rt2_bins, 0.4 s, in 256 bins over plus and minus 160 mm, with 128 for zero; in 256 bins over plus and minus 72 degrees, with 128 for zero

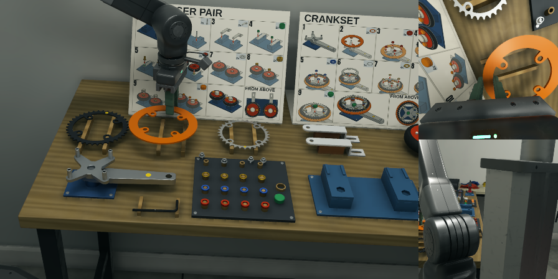R 616 -183 53, 0 0 -100, -80 -60 0, 21. Base. Camera -35 -1094 737, 54 62 -57, 78 -62 5

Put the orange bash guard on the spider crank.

0 86 121 162 128 128 132 255 128 128 128
